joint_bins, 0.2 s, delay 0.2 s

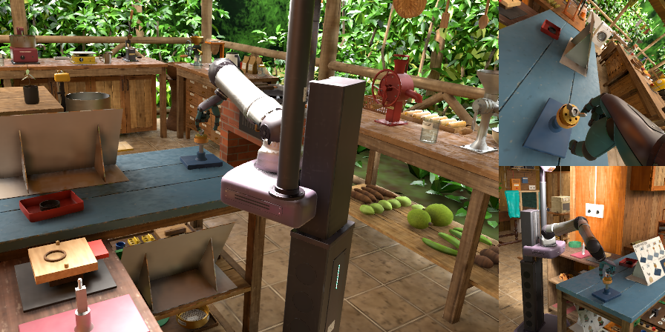R joints 22 71 -56 47 87 94 -111, 606 -325 152, 0 0 -100, 65 76 0, 33, tips 15 14 125, 16 82 126, 6 43 74, -10 40 66, -21 39 60. Torso joints 742. Base. Camera -552 1037 626, 53 -78 -34, -81 -58 5

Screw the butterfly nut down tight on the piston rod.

114 121 123 152 128 127 120 89 128 128 128 127 127 128 128 128 128 128 128 128 128 128 128 127 128 128 128
